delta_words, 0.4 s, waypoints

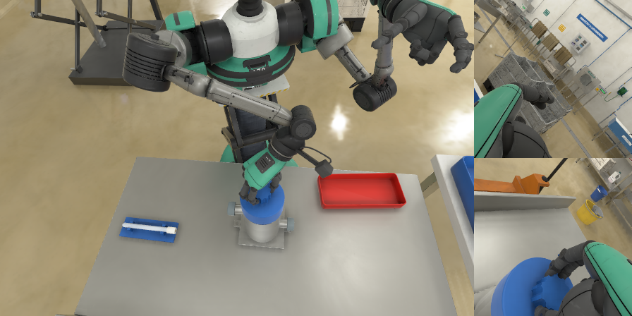R 16 603 283, 1 100 0, -87 1 -49, 35, tips 17 22 124, 24 71 125, 6 73 125, -10 43 56, -22 42 51. L 268 275 369, -57 9 -82, -82 6 57, 96, tips 15 12 123, 24 -105 124, 6 -106 125, -10 -40 66, -21 -39 60. Base. Camera 870, -7 83 55, 100 8 0

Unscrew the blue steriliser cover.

R left 2 away 4 ccw 51 close 15t496526493i499489498m500488496r500500500l501499501 L left 1 away 1 tipaway 0t500500500i500500500m500500500r500500500l500500500 B500500500
